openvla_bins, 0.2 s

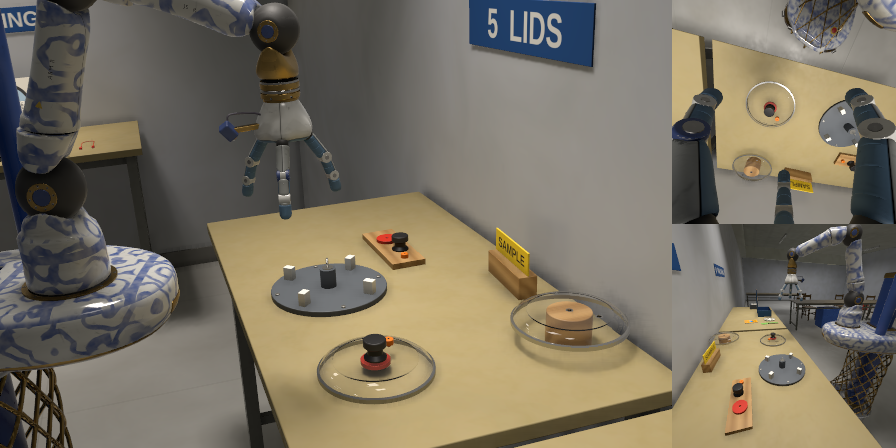R -73 -48 1161, 7 94 34, 1 -34 94, 142, tips 0 -82 147, 71 41 147, -71 41 147. Base. Camera 667, -7 -94 -33

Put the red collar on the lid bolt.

128 128 128 128 128 128 255 128 128 128 128 128 128 128 128 128 152 164 148
